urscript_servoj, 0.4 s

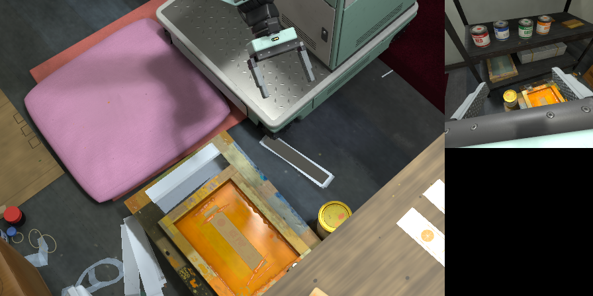R joints -42 66 37 131 5 -76 131, 369 400 637, 31 85 -42, 95 -25 20, 110. Torso joints 465. Camera 951 1008 2142, -22 -36 -91, -75 65 -7
servoj([-0.7351, 1.1486, 0.6441, 2.2876, 0.0925, -1.3215, 2.2911])
rq_move(0)
set_torso([0.465])

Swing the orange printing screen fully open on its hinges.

servoj([-0.5241, 1.2772, 0.4718, 2.2840, -0.3590, -1.2694, 2.3893])
